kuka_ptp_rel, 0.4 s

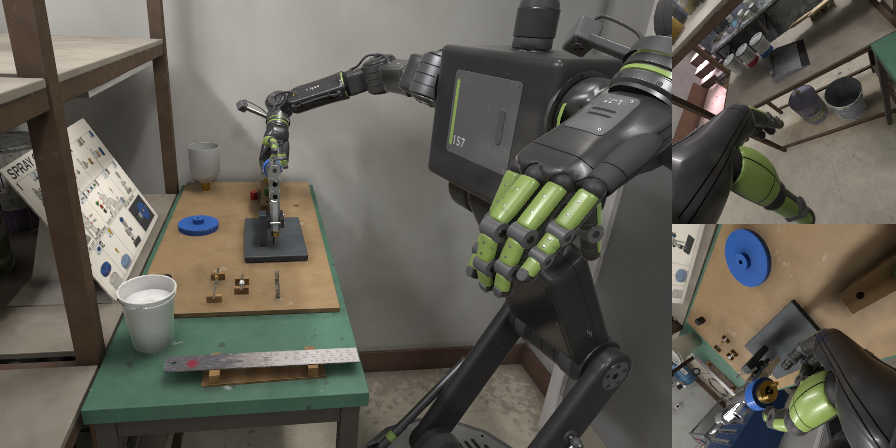R joints 110 101 -130 72 -35 82 -127, 313 -503 176, 20 98 -4, 22 -8 -97, 32, tips 15 14 124, 15 79 126, 6 43 74, -10 41 65, -22 39 58. L joints 53 111 -30 130 98 -68 30, 333 385 352, 0 0 -100, -100 0 0, 96, tips 15 12 123, 21 -106 124, 4 -106 125, -13 -107 122, -28 -104 102. Torso joints 452. Base. Camera 637 653 534, -37 -84 -40, -92 39 4

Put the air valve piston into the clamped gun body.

R: PTP_REL {A1 -0.28, A2 3.06, A3 12.78, A4 8.85, A5 -19.60, A6 -0.49, A7 -6.19}
R: GRIP(32.5)
R: SET_ring({ring_x 0.0, ring_y 0.1, ring_z 1.0})
R: SET_little({little_x -0.6, little_y 0.0, little_z 1.4})
L: PTP_REL {A1 0.00, A2 0.02, A3 -0.10, A4 0.06, A5 -0.07, A6 0.09, A7 0.04}
